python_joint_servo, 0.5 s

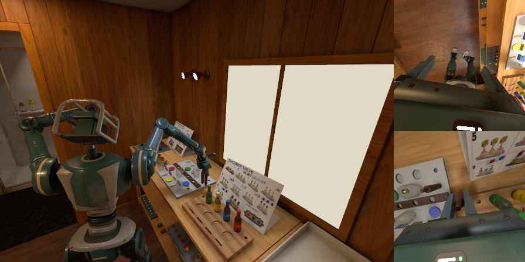R joints 119 12 112 110 -97 -46 -53, 269 -607 170, 11 -23 -97, -91 -41 0, 21. L joints 136 30 -104 94 -50 98 -118, 400 116 435, 0 0 -100, 0 -100 0, 110. Torso joints 467. Base. Camera -795 -366 893, 93 -15 -34, -16 -99 0
right.servo_j([2.084, 0.217, 1.950, 1.914, -1.697, -0.808, -0.930])
right.gripper.move(0.021)
left.servo_j([2.378, 0.528, -1.823, 1.642, -0.874, 1.706, -2.068])
left.gripper.move(0.110)
torso.move(0.467)
base.move(0.000, 0.000, 0.000)

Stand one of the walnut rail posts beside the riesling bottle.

right.servo_j([2.176, 0.295, 1.929, 2.168, -1.502, -0.750, -1.357])
right.gripper.move(0.000)
left.servo_j([2.377, 0.529, -1.824, 1.643, -0.875, 1.705, -2.068])
